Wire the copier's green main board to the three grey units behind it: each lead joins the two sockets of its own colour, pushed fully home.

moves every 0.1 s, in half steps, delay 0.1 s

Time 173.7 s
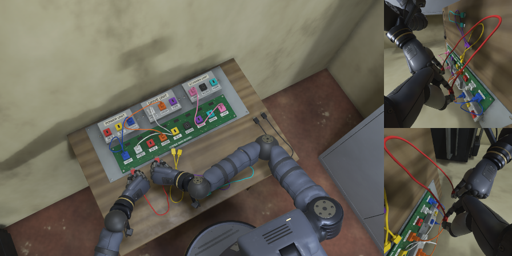C569 R476834342475556579405500470002t515535624i516560625m507544563r490542556l478542551e575823355 L455834331467556576408500460004t516467624i516442625m507455563r490457556l478458551e432807209

R499500502496502498500 L498496504500498496500
R498498504491504496500 L495492506498496490500
R498496505486506492500 L492486514494492484500
R496496509481510489500 L487480518493488477500
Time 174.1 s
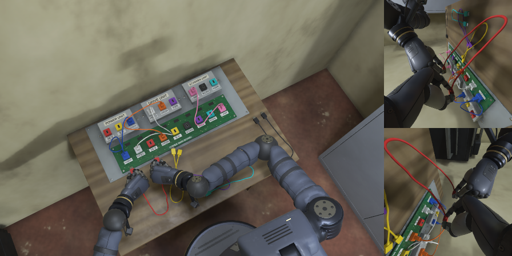C569 R476834342478560577404501472002t515535624i516560625m507544563r490542556l478542551e574822355 L454833332468559574409504458004t516467624i516442625m507455563r490457556l478458551e432808210

R495498511475512487500 L483476523491486472500
R494498513473514486500 L482474525490484469500
R494498513473516486500 L482474525490482469500
R494498513473518486500 L482474525487482470500
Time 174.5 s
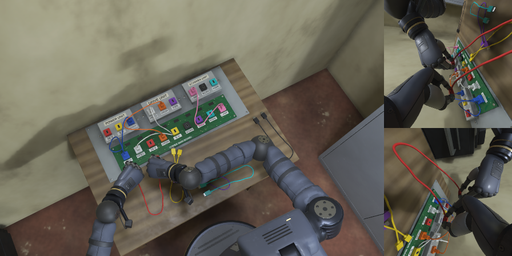C569 R475835344492575566402507481002t515535624i516560625m507544563r490542556l478542551e570820354 L450829337474570566418520447004t516467624i516442625m507455563r490457556l478458551e432812216

R494496513474520489500 L482474525487484470500
R494496513474522489500e476476496 L482476525489482471500
R494498513476522489500e481462504 L482476525489482471500
R496500514477522492500e484460506 L482474525487482470500
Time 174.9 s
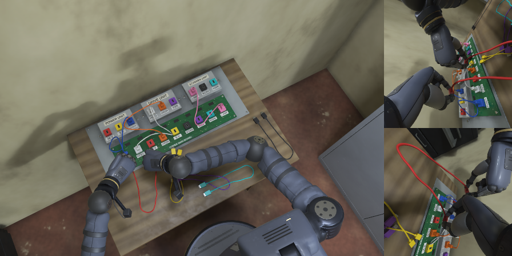C569 R474835347509587549401514494002t515535624i516560625m507544563r490542556l478542551e564817352 L447824342484581556432532434004t516467624i516442625m507455563r490457556l478458551e431814224

R496500514477524492500e487464505 L482474525487482470500
R496498514479526493500e486466502 L481476527486482472500
R496498514480528496500e489466504 L481476527486480472500
R496500514479528497500e494470504 L482476525486480472500
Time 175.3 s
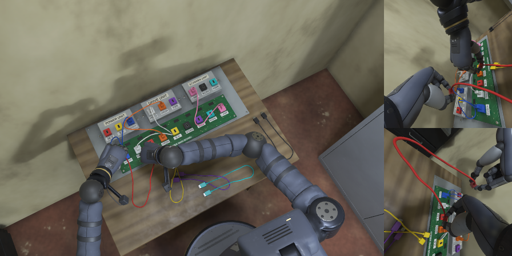C569 R474835349522592531403520511002t515535624i516560625m507544563r490542556l478542551e560809353 L443818347497589546450538422004t516467624i516442625m507455563r490457556l478458551e430814233

R496500514482528501500e496474505 L482476525486480472500
R496500514483530503500e499476506 L480476524487480475500
R498500514483530503500e499476506 L480476524487478475500
R500500515485530504500e506482507 L482474525485478474500
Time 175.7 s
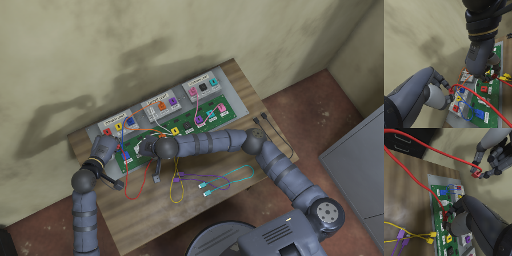C569 R473835351527596512407522529002t515535624i516560625m507544563r490542556l478542551e559802354 L439813352510592537471538412004t516467624i516442625m507455563r490457556l478458551e430812242

R500498515485530509500e510482511 L482476525485478474500
R501500513487530510500e514482513 L482478525487478475500
R501500513488530512500e516484514 L480476524487476475500t504466484
R501500512487530514500 L479478528487476475500
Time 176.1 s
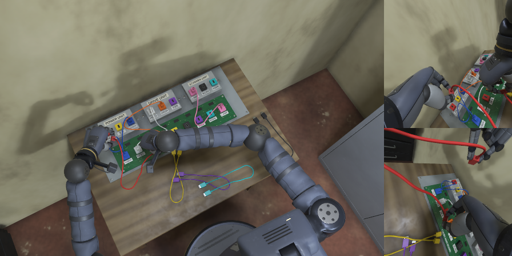C569 R473835354521598495415521548002t515535624i516560625m507544563r490542556l478542551e561798356 L435808358524593529495532405004t516467624i516442625m507455563r490457556l478458551e430809250

R501500512488528517500 L473484536488476477500
R501500512490528517500 L465492548488474477500
R502500514491526520500 L458502560488474477500
R501500512490524522500 L452514568488474477500
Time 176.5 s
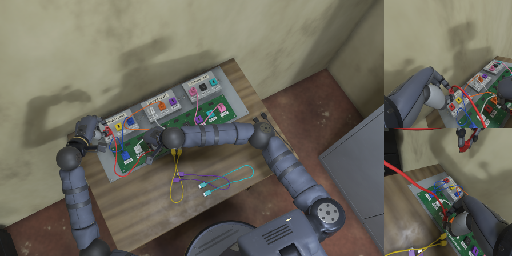C569 R472835356506598484425515564002t515535624i516560625m507544563r490542556l478542551e566800359 L429805367536589526518521404004t515467624i516442625m507455563r490457556l478458551e432804260

R501502512490524522500 L455534561487472479500
R501502512490524522500 L466552546489472480500
R504502511489522524500 L477570527493472482500
R503502508490520526500 L488586512493476486500
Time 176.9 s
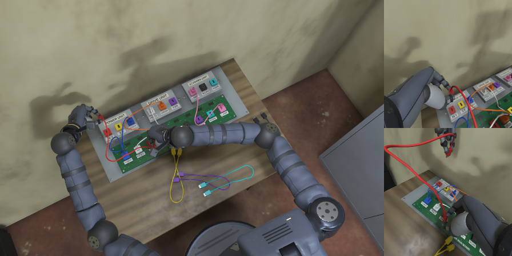C569 R472835358486596477436509576002t515535624i516560625m507544563r490542556l478542551e572806361 L421814379546585527540507409004t515467624i516442625m507455563r490457556l478458551e438801274

R502500510490520526500 L493592506494482489500
R502502510490518526500 L495592506497488492500e507536494
R502504510492516527500 L498592505e508532497
R502504510494514524500 L498586505
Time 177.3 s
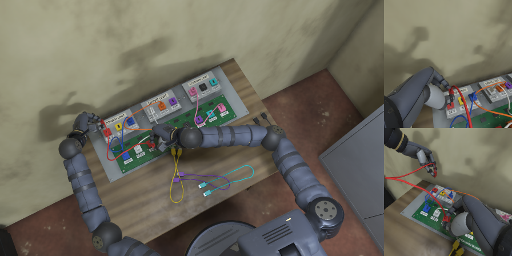C569 R471836360463589474446503584002t515535624i516560625m507544563r490542556l478542551e580814361 L419834381549582530551500414004t515467624i516442625m507455563r490457556l478458551e439809274

R502502510494510517500 L498572504
R501502507495506511500e510524493 L497556501
R500500504 L500534500
R499500502 L500516500
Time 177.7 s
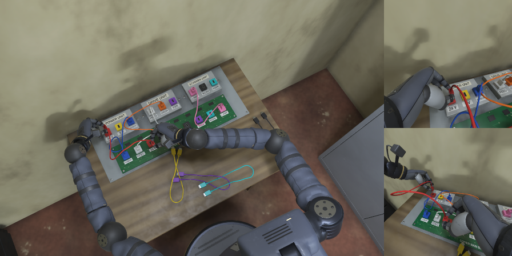C569 R471836362451583473452500588002t515535624i516560625m507544563r490542556l478542551e584820360 L419849381549582530551500414004t515467624i516442625m507455563r490457556l478458551e442815275

R499498502
L500502500
L500500500
hold
hold
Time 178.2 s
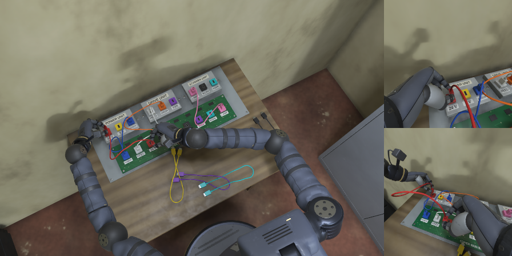C569 R471836363451583473452500588002t515535624i516560625m507544563r490542556l478542551e584820360 L419851381549582530551501414004t515467624i516442625m507455563r490457556l478458551e443816275

L501506498
L499514497498500499500
L498516499
L500514500
L503512499
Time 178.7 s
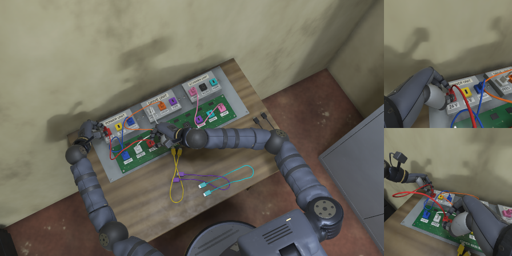C569 R471836363451583473452500588002t515535624i516560625m507544563r490542556l478542551e584820360 L418853381549582529551500414004t515467624i516442625m507455563r490457556l478458551e443816275

L501512498
L501514498
L503514499
L503514499
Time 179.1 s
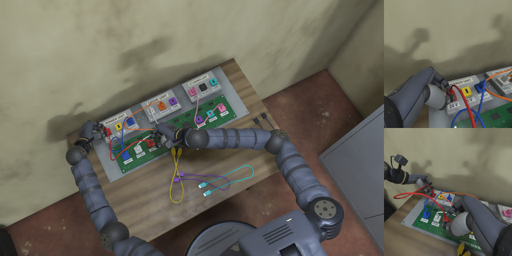C569 R471836362451583473452500588002t515535624i516560625m507544563r490542556l478542551e584820360 L418854381549582530551501414004t516467624i516442625m507455563r490457556l478458551e444817275

hold
hold
hold
hold
L503518499497502501500
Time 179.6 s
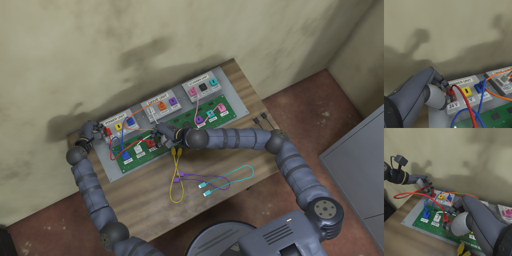C569 R471836362451583473452500588002t515535624i516560625m507544563r490542556l478542551e584820360 L418854381549582530551501414004t516467624i516442625m507455563r490457556l478458551e444817275

L503522497
L503526497497504503500
L503530497
L505536498
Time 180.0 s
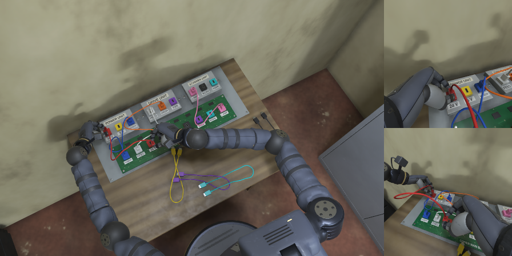C569 R471836362451583473452500588002t515535624i516560625m507544563r490542556l478542551e584820360 L418855381548582530550502413003t516467624i516442625m507455563r490457556l478458551e444817276

L503538497496502500500
hold
R497504503500500500500
Rt506532484i507466482m500501500r500501500
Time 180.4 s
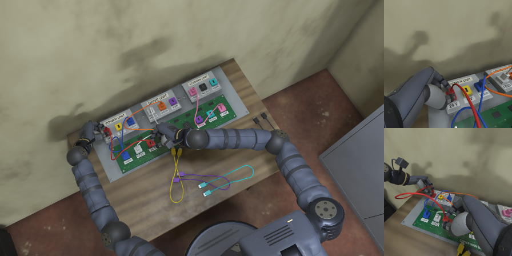C569 R471836362451583473452500588002t515535624i516560625m507544563r490542556l478542551e584820360 L419855381548582530549503413003t517467624i516442625m507455563r490457556l478458551e444818276

hold
hold
hold
R496502505 L502538495495502496500
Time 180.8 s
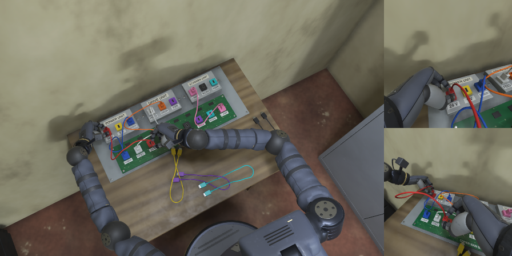C569 R471836362451583474452500588002t517535624i516560625m507545563r490543556l478542551e584821360 L419855381548582530549502413003t517467624i516442625m507455563r490457556l478458551e444818276

L502542495495502491500
L502544495
L504544495
Lt502468485i507536480
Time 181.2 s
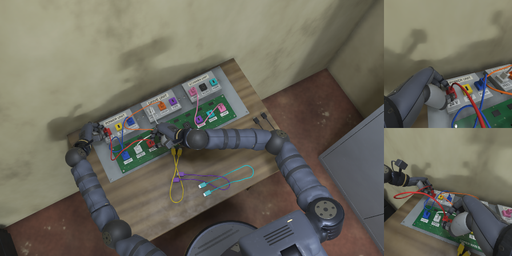C569 R471836362451583473452500588002t517535624i516560625m507545563r490543556l478542551e584820360 L418858381551581529549501413003t517466623i516441626m507455563r490457556l478458551e445818277

L504526495496502498500
hold
Rt503532484
hold
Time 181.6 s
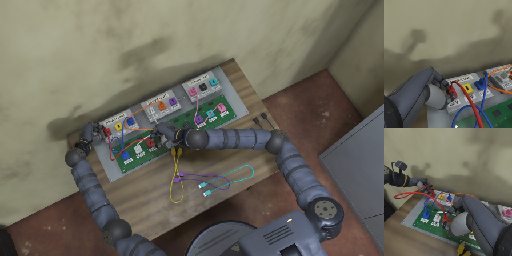C569 R471836362451583473452500588002t517535624i516560625m507545563r490543556l478542551e584820360 L418858381552580530549501413003t517466624i516441626m507455563r490457556l478458551e446818278

L506526496494500499500
hold
hold
hold
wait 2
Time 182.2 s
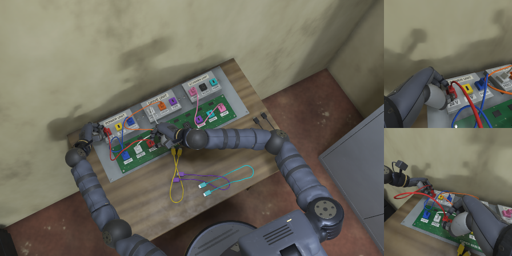C569 R471836362451583473452500588002t516535624i516560625m507545563r490543556l478542551e584820360 L418858381552580530549500413003t517466624i516441626m507455563r490457556l478458551e445818278

hold
hold
hold
hold
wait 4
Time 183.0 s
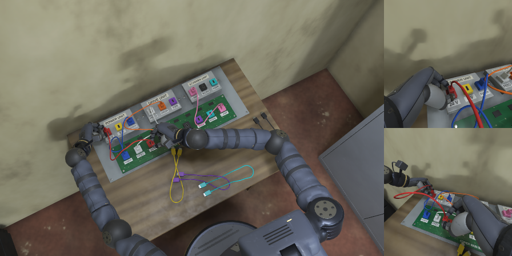C569 R471836362451583473452500588002t516535624i516560625m507545563r490543556l478542551e584820360 L418858381552580530549500413003t517466624i516441626m507455563r490457556l478458551e445818277

Rt502532485 L503516499
L500508500t502475490i505528487
L500506500t500491498i501510497
Lt500501500i500499500
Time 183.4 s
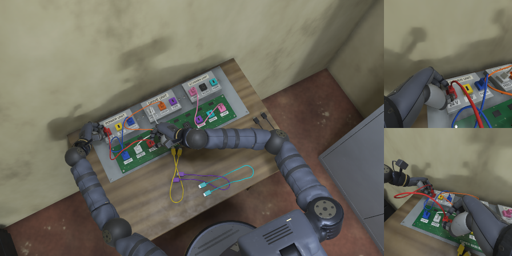C569 R471836363451583473452500588003t515535624i516560625m507545563r490543556l478542551e584820360 L418858381552580528549499413003t517467624i516441626m507455563r490457556l478458551e446817278

Lt500501500i501498500
R500500500 Lt500502500i500497500
Lt500503500i500497500
Li500497500
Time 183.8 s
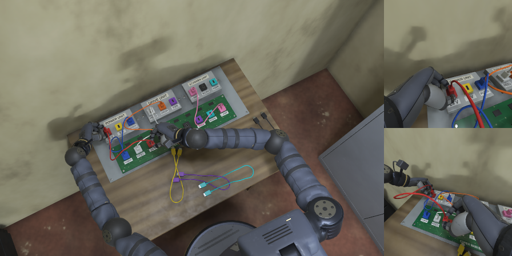C569 R471836363451583473452500588003t515535624i516560625m507545563r490543556l478542551e584820360 L418858381552581528549498413007t518469624i516439626m507455563r490457556l478458551e446817278

Lt500502499i500496500
Lt500500499
L500496500498500504500
L502488501497500507500
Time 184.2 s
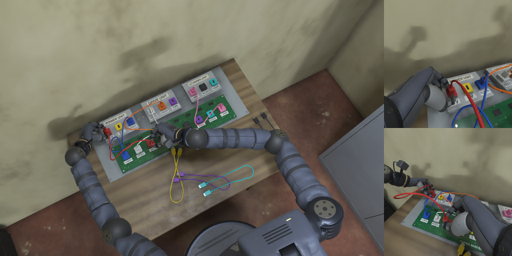C569 R471836363451583473452500588003t515535624i516560625m507545563r490543556l478542551e584820360 L418859381552581527549498413011t517471623i516435626m507455563r490457556l478458551e446817278

L504480502496500509500i499500500m500500502r500501501l500501501
L504478502496500514500t498500501m500501505r500500503
L504478502496500514500i499501500m500502507r500501504l501502505
L503478499494500513500m500501504r500502507l501501503
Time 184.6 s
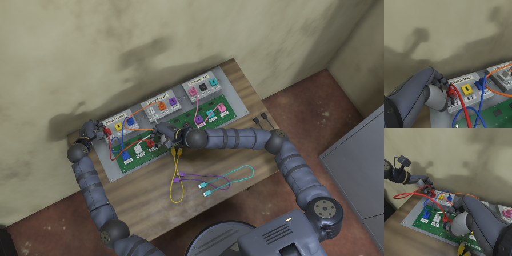C569 R471836363451583473452500588003t515535624i516560625m507545563r490543556l478542551e584820360 L418855381545586525549500413011t517471624i515434626m507456566r490458558l478459552e444816277

L503482499495502511500m500500502l501501506
L504486502496502509500m499500502r500501505
L502492501r500500502l500501504
Lm500500502r500500502
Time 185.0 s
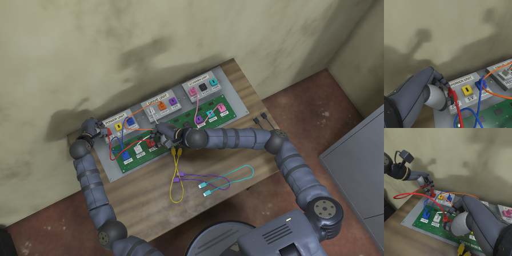C569 R471836363451583473452500588003t515535624i516560625m507545563r490543556l478542551e584820360 L419851381538590521548500412010t516471624i515435626m506457570r490460565l479461558e443814276

Lm500500502
Lm500500502
Lm500500502
Lm500499502
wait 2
Rt505532485 L502498501
L501498503t499497500i500505500
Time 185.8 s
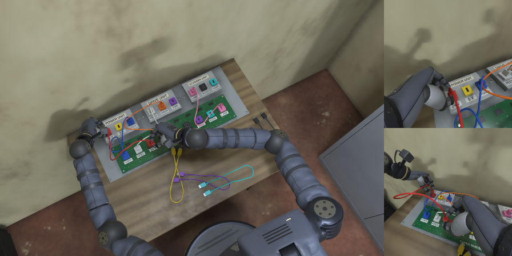C569 R471836363451583473452500588003t515535624i516560625m507545563r490543556l478542551e584820360 L419851381538590521548500412010t516471624i515435626m506456574r490460566l478461560e443814276

L501498503t499496500i500506500
Li501507499
Lt500496500i501507499
Lt500496500i501506500
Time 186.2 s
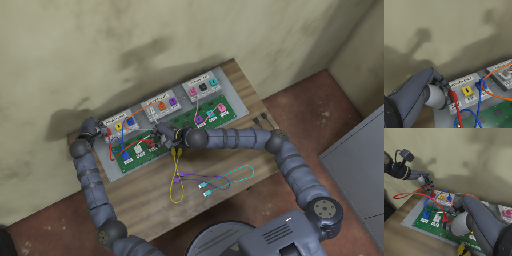C569 R471836363451583473452500588003t515535624i516560625m507545563r490543556l478542551e584820360 L419851381538590521548500412004t515468624i516441626m506456574r490460566l478461560e443814276

Lt500496500
Lt500496500i500498500
Lt501496499i501506498
L500502500500498500500t501487495i502515494m500500498r500500498l501499498
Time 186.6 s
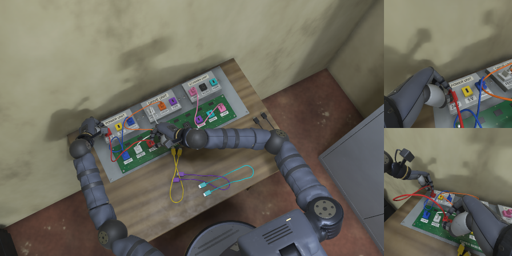C569 R471836363451583473452500588003t515535624i516560625m507545563r490543556l478542551e584820360 L419851381538590521548500412000t515465625i516444626m506456574r490460566l478461560e443814276

Lt502479491i504524490m500500497r500500497
L501502498500500500500t503476490i505525488m500500497l501499497
L503508499m500500497r500500497
L507514499m500500497r500500497l501500498
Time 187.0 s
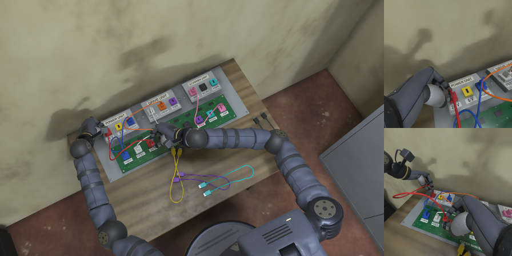C569 R471836363451583473452500588003t515535624i516560625m507545563r490543556l478542551e584820360 L419851381538590522549501413000t516463624i517447625m506456572r490460564l479460557e443814276

L506520496t502476490m500500497r500500497l500500498
L502528495i505525488m500500497r500500497l500500498
L502534495
L501540494m500500497r500499497l500499498
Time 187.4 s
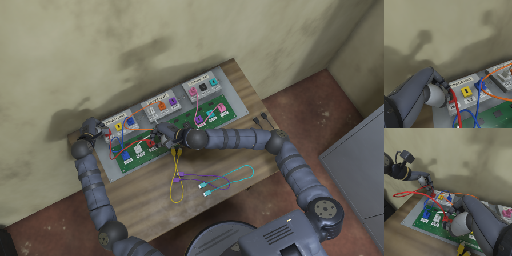C569 R471836362451583473452500588003t515535624i516560625m507545563r490543556l478542551e584820360 L419851381538590523549502413000t516462624i517447625m506456568r490460560l479460555e443815276

L501544494
L501548494m500500497r500499498l500499498
L501548494
Li505526487m500499498r500499499l500499498
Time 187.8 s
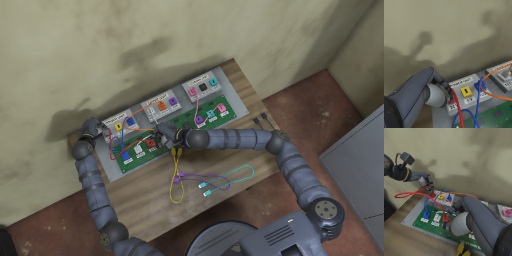C569 R472835362451583474452499588003t515535624i516560625m507545563r490543556l478542551e584820360 L420852381538589524549503413000t516462624i517447626m506456565r490459558l478459553e443816275

hold
L503540493
Lr499499499
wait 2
L501542494
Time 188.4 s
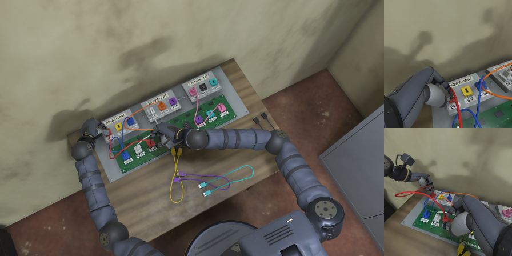C569 R471836362451583473452500588003t515535624i516560625m507545563r490543556l478542551e584820360 L419852381538589525549503413000t516462624i517447626m506455563r490458556l478458551e443816275

L500542496
L499542497
hold
L500542496
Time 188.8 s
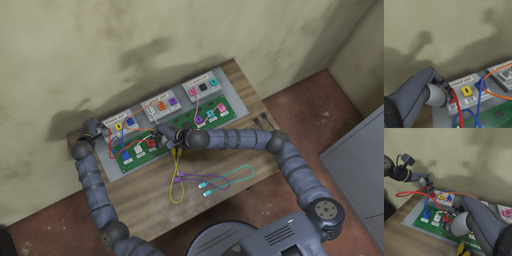C569 R472835362451583474452499588003t515535624i516560625m507545563r490543556l478542551e584820360 L419852382538589524549503413000t517462624i517447625m506455563r490458556l478458551e443816276

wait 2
L501524498t501479491i504522489m500500501l500500501
L500508500t500491496i501508495m500499503r500500502l501501504e496492498
R497502503501500498500 L500506500t499506500i499492499m500503507r501502507l501502506
R498500499503500499500 L501504498t499511501i499486500m500502509r500502505l501502507
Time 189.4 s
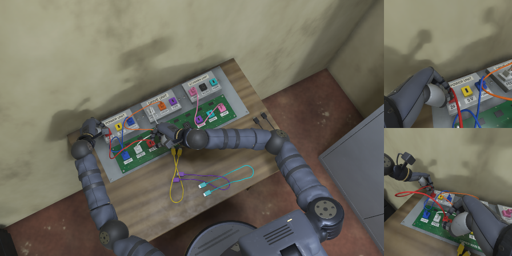C569 R471836363451583473452500588003t515535624i516560625m507545563r490543556l478542551e584821360 L419852382538590522548501413000t516462624i517447625m506455564r489458557l478458552e443814276

R500500500503500499500 L497500497t498512501i498485501r500501503l500501503
R499502502503500499500 L493492497t499510501i499489501m500499504r500500502l500500502
R498502504503500497500 L485476493t500503500i500497500r500500502l500500502
R497502503 L479462488t500499500i500501500r500500502
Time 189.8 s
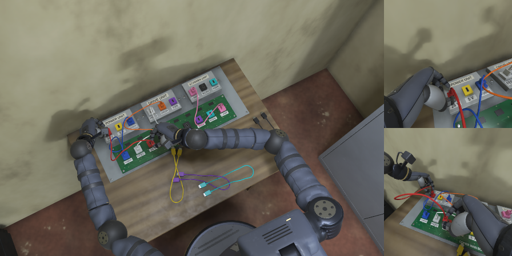C569 R471836363452584475452499588003t515535624i516560625m507545563r490543556l478542551e584820360 L418852381538590522548500413014t515474624i515432625m506457573r490459562l478460558e443814276

R496502505503500499500 L475446487501500498500r500500502
R495504506503500499500 L477432488502500496500r500500502
R493504510503502497500 L486416492l501501500
R493504510 L494408495502500496500
